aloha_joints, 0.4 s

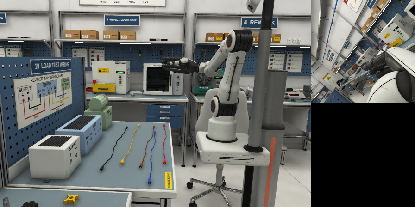R joints 81 -27 143 88 76 -59, 380 -319 445, 97 25 0, 24 -96 12, 136, tips 21 -15 175, 30 148 177, 6 149 178, -18 150 173, -40 147 146. Torso joints 494. Base. Camera 357 1267 467, 6 -98 -19, -100 -6 2
[1.416, -0.474, 2.500, 1.535, 1.323, -1.022, 1.00, 0.021, -0.015, 0.175, 0.030, 0.148, 0.177, 0.006, 0.149, 0.178, -0.018, 0.150, 0.173, -0.040, 0.147, 0.146, 0.494, 0.000, 0.000, 0.000]

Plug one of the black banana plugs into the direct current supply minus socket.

[1.417, -0.474, 2.500, 1.535, 1.325, -1.023, 0.87, 0.021, -0.015, 0.175, 0.024, 0.148, 0.177, 0.007, 0.086, 0.157, -0.017, 0.091, 0.164, -0.038, 0.116, 0.155, 0.494, 0.000, 0.000, 0.000]
